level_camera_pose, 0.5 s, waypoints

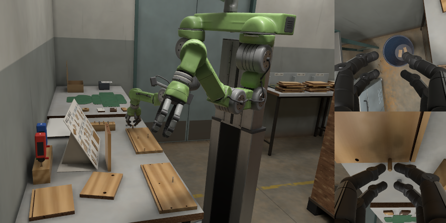R -206 653 1930, -11 91 40, -96 1 -29, 13, tips 18 -14 146, 18 14 146, -18 13 146, -18 -13 146. L -1 291 810, -34 87 -36, -13 34 93, 40, tips 18 28 147, 18 -28 147, -18 -27 147, -18 28 147. Base. Camera 704, 2 28 96, 100 -6 0
R449663732489591540404501471013t500500500i500500500m500500500r500500500 L500573452466587464487534593040t500500500i500500500m500500500r500500500 B500500500

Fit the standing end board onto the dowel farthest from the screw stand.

R452659734489591540404501471014i500501501m500502501r500499501 L500573452466587464487533593040 B500499500
